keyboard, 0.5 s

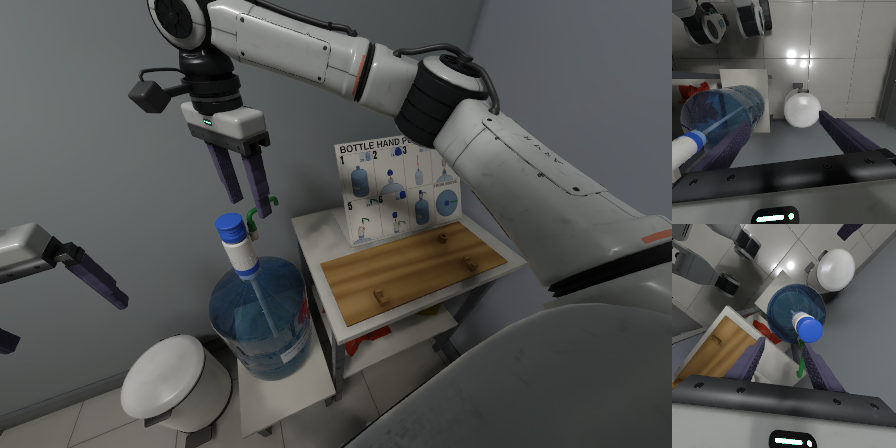R -164 249 345, -1 100 1, -83 -1 55, 69. L -432 353 169, 0 100 0, -87 0 -50, 128. Base. Head -30 41. Camera 508, 0 66 75, 100 0 0

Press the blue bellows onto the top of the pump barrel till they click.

R> d63 r2 s12
